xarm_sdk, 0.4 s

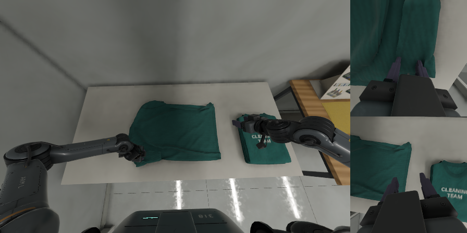R 410 -356 274, 49 13 -86, 27 -96 1, 59. L 269 224 21, -1 0 -100, -100 10 1, 41. Base. Camera 216 -2 866, 36 -1 -93, -3 -100 0
right.set_servo_cartesian([409.8, -356.2, 274.4, 179.6, -30.2, 15.7])
right.set_gripper_position(531)
left.set_servo_cartesian([268.6, 224.0, 20.6, 179.7, -0.1, -95.6])
left.set_gripper_position(375)
base.move(0.0, 0.0, 0.0)

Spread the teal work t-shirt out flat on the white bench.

right.set_servo_cartesian([409.8, -356.5, 274.7, 179.6, -30.2, 15.7])
left.set_servo_cartesian([268.6, 224.3, 18.4, 179.7, -0.2, -95.6])
left.set_gripper_position(366)
base.move(-0.2, -0.2, 0.0)
